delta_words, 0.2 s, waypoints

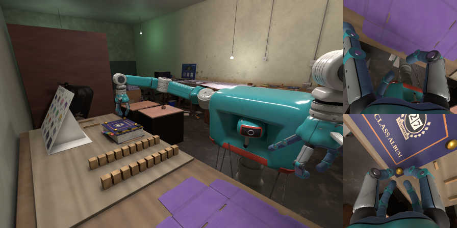R -307 305 992, 1 100 0, -83 1 56, 27, tips 0 -20 123, 20 0 123, 0 20 123, -20 0 123. L 295 230 293, 0 100 0, -93 0 -37, 36, tips 0 25 111, 95 0 110, 0 -25 111, -96 0 109. Base. Camera 410, 0 30 95, 100 1 0

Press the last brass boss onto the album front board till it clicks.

R down 14 open 1t500501500i500500500m500500499r500500500 L right 0t500500500i501500499m500500500r500500500 B500500500
